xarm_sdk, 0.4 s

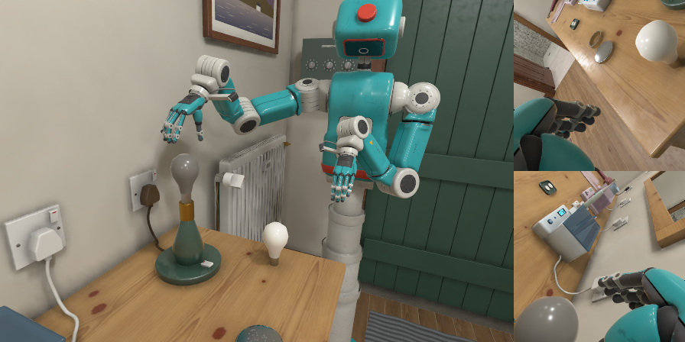R 455 -292 299, 10 -2 -99, 98 -17 10, 63, tips 10 -8 81, 14 69 82, 3 70 83, -8 70 80, -19 69 68. L 254 -8 163, 0 0 -100, -100 0 0, 63, tips 10 8 81, 14 -69 82, 3 -70 83, -8 -70 80, -19 -69 68. Camera 949 75 420, -88 -37 -30, -40 92 3
right.set_servo_cartesian([455.2, -292.1, 298.7, 174.1, 0.0, 80.2])
right.set_gripper_position(850)
right.move_thumb(9.9, -7.7, 81.3)
right.move_index(13.9, 69.4, 82.1)
right.move_middle(2.6, 69.9, 82.7)
right.move_ring(-8.3, 70.1, 80.3)
right.move_little(-18.6, 68.7, 67.6)
left.set_servo_cartesian([254.1, -7.7, 162.6, 179.9, 0.1, -90.0])
left.set_gripper_position(850)
left.move_thumb(9.9, 7.6, 81.3)
left.move_index(13.9, -69.4, 82.1)
left.move_middle(2.7, -69.7, 82.7)
left.move_ring(-8.3, -70.3, 80.2)
left.move_little(-18.6, -68.6, 67.6)

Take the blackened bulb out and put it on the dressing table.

right.set_servo_cartesian([457.5, -293.8, 279.7, 174.1, 0.0, 80.2])
right.move_thumb(9.8, -7.6, 81.3)
left.set_servo_cartesian([254.1, -7.7, 162.2, 179.9, 0.1, -90.0])
